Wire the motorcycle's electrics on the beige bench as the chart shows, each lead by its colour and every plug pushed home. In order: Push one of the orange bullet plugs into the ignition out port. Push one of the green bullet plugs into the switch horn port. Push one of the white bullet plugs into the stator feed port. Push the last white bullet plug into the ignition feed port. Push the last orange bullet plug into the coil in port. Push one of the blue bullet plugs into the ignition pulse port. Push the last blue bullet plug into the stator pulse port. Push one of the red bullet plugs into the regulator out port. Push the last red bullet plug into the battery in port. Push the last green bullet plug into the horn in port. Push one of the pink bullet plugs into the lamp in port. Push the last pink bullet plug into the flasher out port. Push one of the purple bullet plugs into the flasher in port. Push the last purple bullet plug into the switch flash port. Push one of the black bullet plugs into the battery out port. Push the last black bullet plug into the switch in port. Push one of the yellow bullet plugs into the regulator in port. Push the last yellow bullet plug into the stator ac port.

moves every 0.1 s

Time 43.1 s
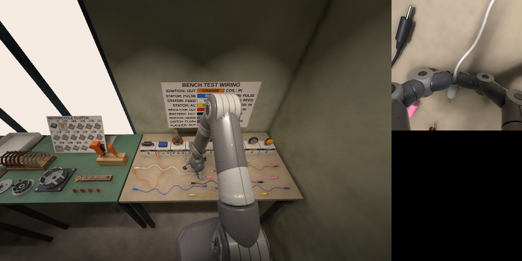C543 R500725381498600503458497591004t500482658i530625657m500509660r470625657e520565345

Rt500512492i500493506m500480485r500493506
Rt500509494i500491508m500486491r500491508
Rt500507497i500492506m500489494r500492506
R500499499t500506499i500492506m500491496r500492506
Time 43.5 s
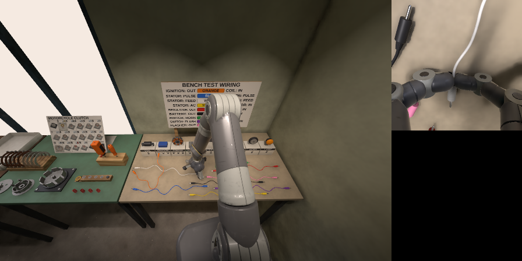C543 R500726381498600503458497590000t500485656i530618663m500506658r470618663e520565345

R500497499t500506498i500492506r500492506
R500495498t500508497m500487493
R500491499t500510495m500484491
R499485501i500499501m500485491r500499501e507491494
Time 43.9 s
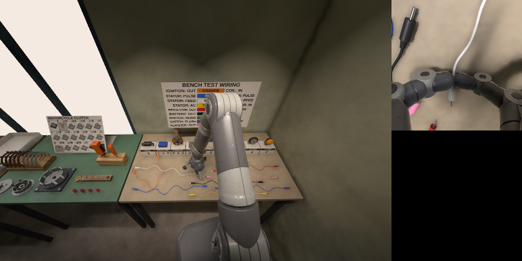C543 R500724381498600503458496590000t500485657i530609670m500506659r470609670e520563344

R493478503500496500500t500507496m500488493e508487491
R487474506501492500500t500508496
R476475508501485501500
R467479510501479502500t500509495m500486491
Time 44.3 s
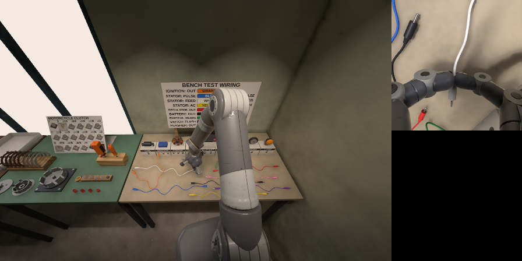C543 R495714383497600504449495586000t500485658i530607671m500506660r470607671e523558339

R465486511501475503500t500511494m500483489
R464492510501472504500t500513493m500481487
R463497510502471504500t500514492m500479485
R463501511502472504500t500516491m500476483
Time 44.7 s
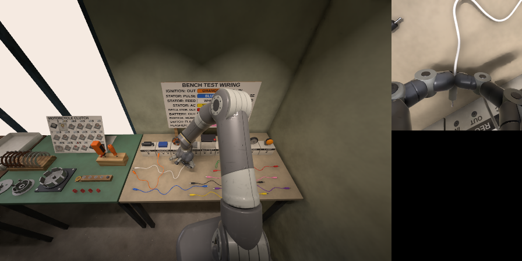C543 R477708388490599504416490554000t500486658i530608671m500506660r470608671e524561342

R463505510500472504500t500516490m500475482
R464509511500472505500m500474481
R467512513500473505500t500517489
R471514516500476504500
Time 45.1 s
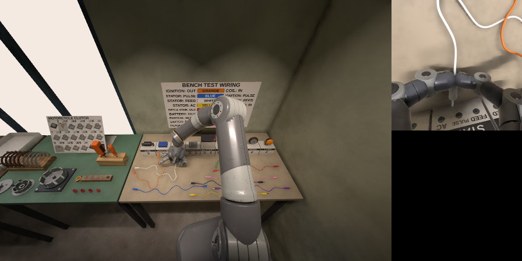C543 R461712393484599498402484513000t500486658i530608671m500506661r470608671e526573351

R480514520500484503500
R490513521500490502500
R497509517501495501500
R499505511501498501500
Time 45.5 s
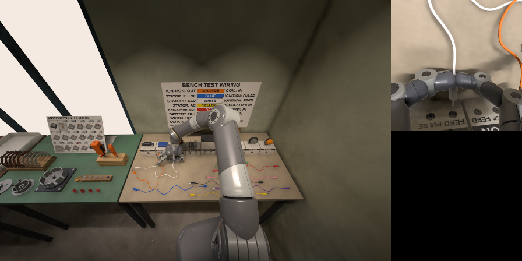C543 R455717401482598494402482495000t500486658i530608671m500506661r470608671e525585356

R500502505t500516490m500475482
Rt500512493i500498501m500480487r500498501
Rt500509495m500485491
Ri500498501r500498501
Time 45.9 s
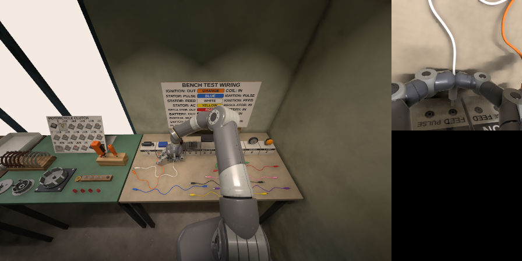C543 R455718403481598495402481495000t500486659i530606671m500506661r470606671e525586357

R499500500i500497501m500486491r500497501
R499500504500499503500
R498500507500499505500i500497502r500497502
R499500508500500504500t500510494i500495502m500485490r500495502
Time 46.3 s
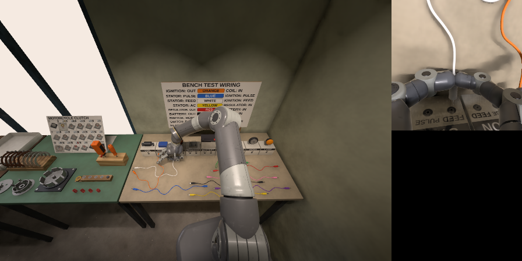C543 R455718404479598495403478494000t500486659i530603673m500506661r470603673e528588358

R500501507t500509494m500486491
R499502506i500498501r500498501
R499502506i500496501r500497501
R500498505504499499500r500496501
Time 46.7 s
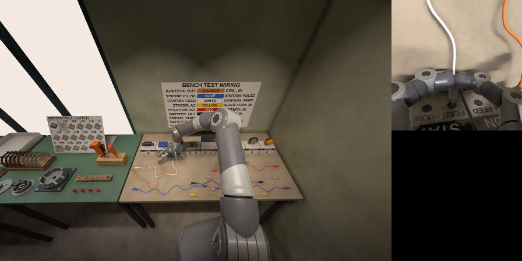C543 R454719407476597495403476494000t500486659i530599675m500506661r470599675e528590359

R500494506508497497500t500510494i500497501m500485490r500497501
R501492507508497497500t500511493i500499500m500482488r500498501
R501493509507498498500t500511493i500502500m500484489r500501500
R502495509i500504499r500503499
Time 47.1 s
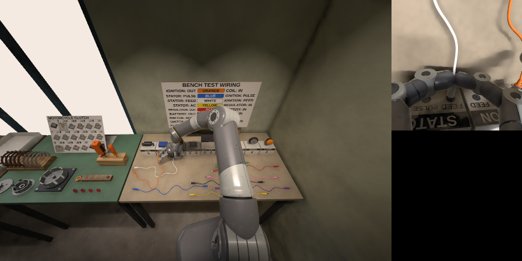C543 R455717409479598502403480489000t500485660i530595676m500506661r470595676e525585357

R502495512i500506498m500483489r500505497
R502496513t500512492i500505497m500482488r500506497
R502497513t500513492i500504497m500481488r500506497
Rt500513491m500480487
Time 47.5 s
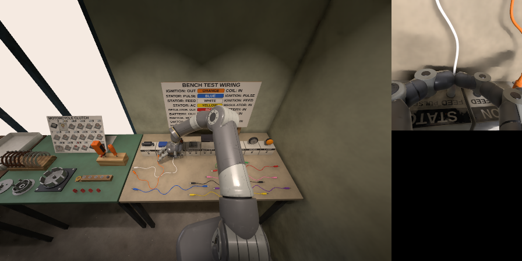C543 R454717410480598503403480488000t500485660i530601673m500506661r470602673e524586357

Rt500514491m500480486
hold
Rt500515490m500478485r500499500
Ri500500501
R501497505t500507494i500505497m500489490r500505497
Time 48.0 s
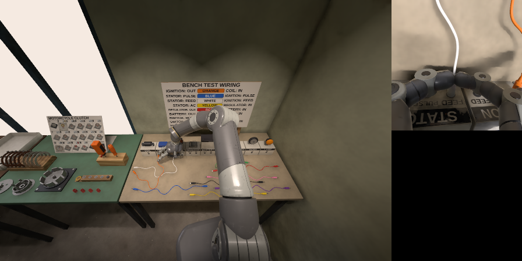C543 R454717410480598503403480488000t500485660i530604672m500506661r470602672e524586357

R500497501t500493497i500513492m500509497r500514491
R500497500t500483499i500518488m500522498r500516489
R500497499t500481499i500517487m500525500r500515489
R499498499501499499500t500484500r500510492
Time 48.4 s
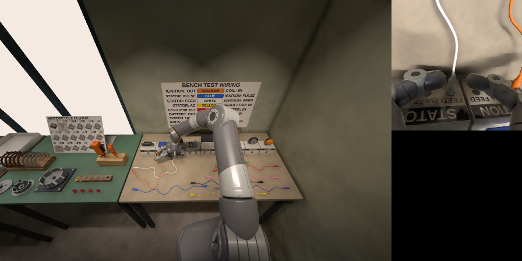C543 R454716410480598505403481487032t500471658i530621660m500526660r470619661e524584356

R499500499t500493500m500508501r500506495
R500499499500500500500r500504497
R500497498
R500491495t500501500
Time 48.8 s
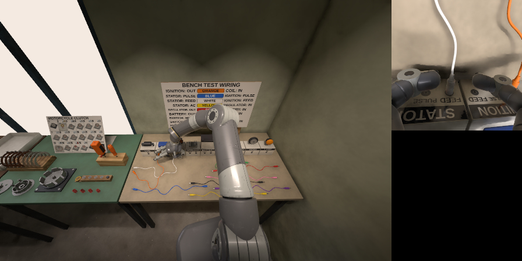C543 R454715409480598505403481487041t500466658i530624657m500531660r470625657e523583356

R498485491
R487479486500497500500e498487494
R473477483500492499500e491490494
R461484485500485498500
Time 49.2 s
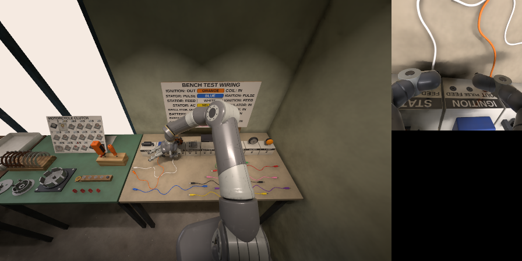C543 R448707404480598504404481481040t500467658i530625657m500531660r470625657e522578353

R453494489499479497500
R451500491499476497500
R452501492500474497500
R458500492501469497500
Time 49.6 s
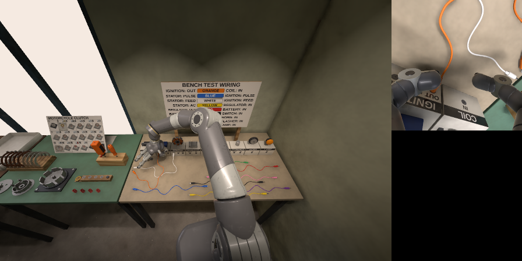C543 R427705399485599497416485448040t500467658i530625657m500531660r470625657e508586354

R465501494502465497500
R468503495503463498500
R468503494503462497500
R468504493503462497500
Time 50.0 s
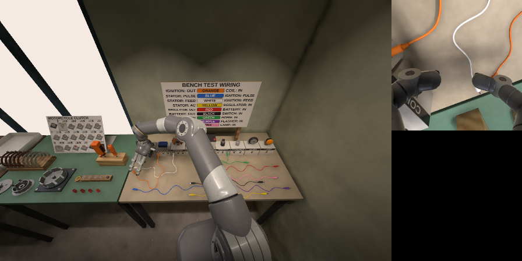C543 R410706396493600493464491407040t500467658i530625657m500531660r470625657e493596353

R467506493503462497500
R468509494503465497500
R468513494503471498500
R474519494502479499500
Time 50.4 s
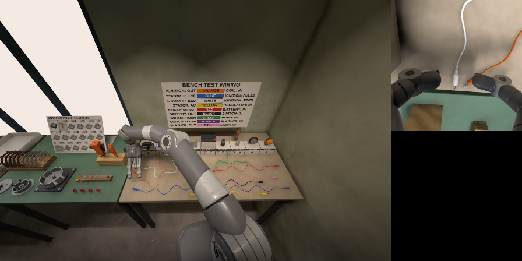C543 R396711393500600495513495401040t500467658i530625657m500531660r470625657e477608348

R482523496502486499500
R490518498502492500500
R494511498501496501500
hold
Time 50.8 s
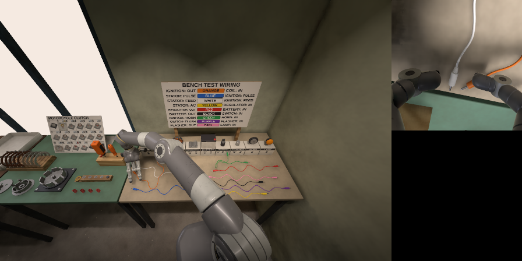C543 R392718392501600496524496403040t500467658i530625657m500531660r470625657e470617344

R499501500
hold
hold
R501506500t500504500m500496500
R501513500t500505500m500495500
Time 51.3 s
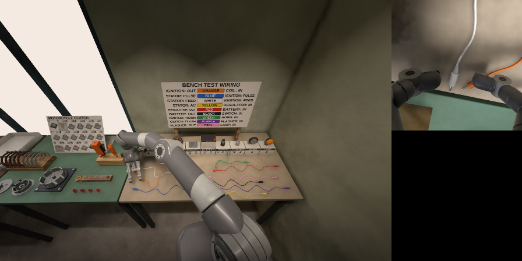C543 R391719392501600496524496403040t500467658i530625657m500531660r470625657e469618344

R500515499t500505500m500495500
R500512499t500504500m500495500
R500507500m500495500
R500504501t500503500m500495500
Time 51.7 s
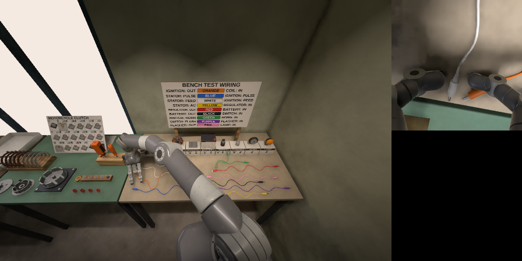C543 R392725392501600496524496403028t500473658i530625657m500524660r470625657e469622343

Rt500503500m500495500
Rt500503500m500495500
Rt500504500m500495500
Rt500504500m500495500
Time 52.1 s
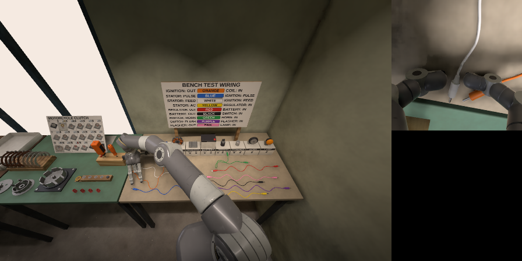C543 R392725392501600496524496403019t500476658i530625657m500518660r470625657e468622343

Rt500504500m500495500
Rt500504500m500495500
Rt500504500m500495500
Rt500504500m500495500
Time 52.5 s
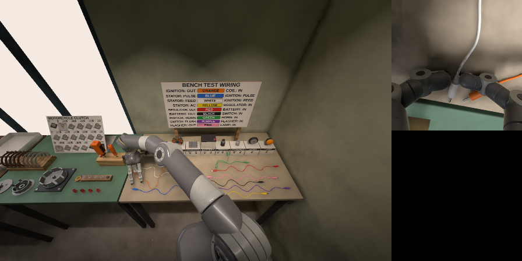C543 R392725392501600496524496403009t500480658i530625657m500512660r470625657e468622343

Rt500505500m500495500
Rt500505500m500496500
Rt500505500
Rt500502498i500499501m500495497r500499501
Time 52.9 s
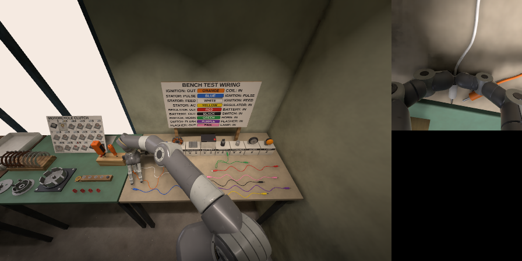C543 R392725392501600496524496403001t500484659i530625657m500508661r470625657e468622343

Ri500497503r500496503
R500499499t500503498m500493496r500496504
R500496499i500495504r500495504
R501490500i500495504m500495498r500496503
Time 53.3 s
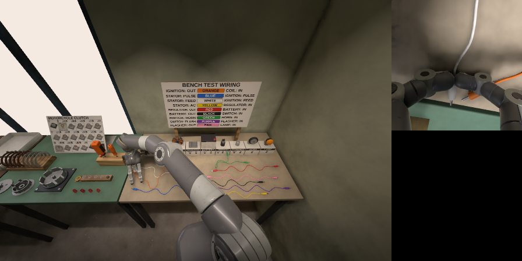C543 R392725392501600496524496403000t500485658i530622659m500506659r470621660e469621343

R502484501500501500500i500495504m500494497
R508477501500506500500t500504498i500496503r500496503e511478508
R516473502500511499500i500496503m500493496e520471511
R526473504500518499500t500505497m500492495r500496503
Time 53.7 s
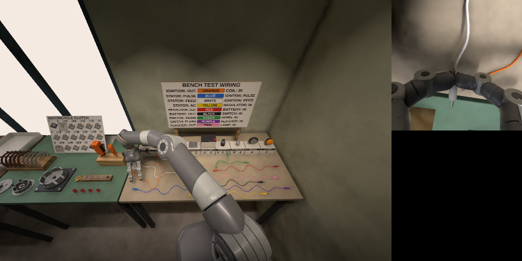C543 R395715392501600497515497401000t500485658i530616664m500506660r470616664e474612346

R533479503500525499500i500497502m500491495
R536486501499530499500t500506497i500497502m500490495r500497502
R536491501499533499500
R535495501499534499500t500507496i500497502m500489493r500497502
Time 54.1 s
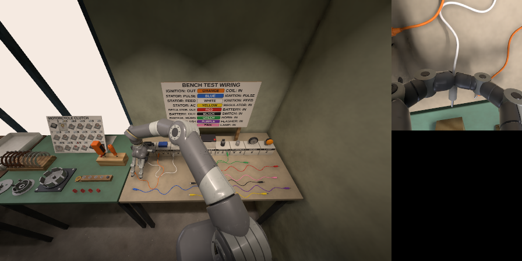C543 R410709393500600497471497404000t500485658i530613666m500506660r470613666e488596351

R535497500499535498500
R536500500499535498500t500509495i500497502m500487492r500497502e524483504
R536504501499535499500
R535507502499534499500i500497502m500486491r500497502
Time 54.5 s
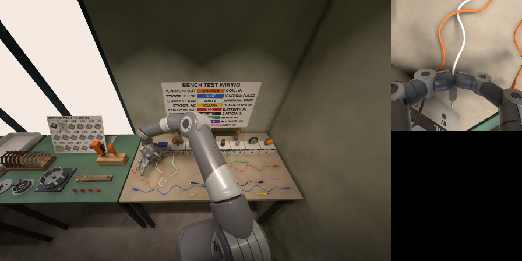C543 R426709393500600496425497434000t500485658i530610668m500506660r470610668e499588353

R534508502499534499500
R532510503499533499500t500510494i500497502m500484490r500497502
R531512507499530499500
R522514514499521499500t500511494i500497502m500483489r500497502
